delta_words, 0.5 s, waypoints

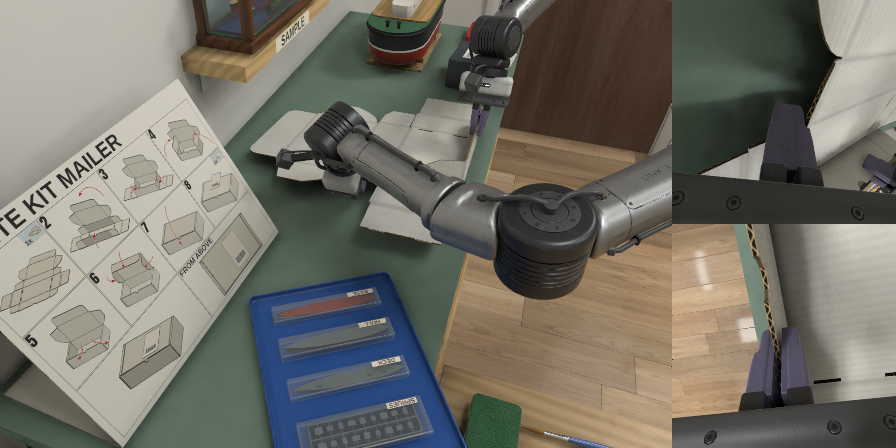R 280 579 939, -11 93 -36, -95 1 33, 3. L 32 581 763, 17 86 47, 27 -50 82, 0. Base. Camera 1451, 0 66 75, 100 0 0

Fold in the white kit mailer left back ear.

R left 3 down 16 near 8 tipaway 6 tipright 2 open 1 L right 18 down 14 away 60 tipnear 26 tipleft 9 open 1 B500500500
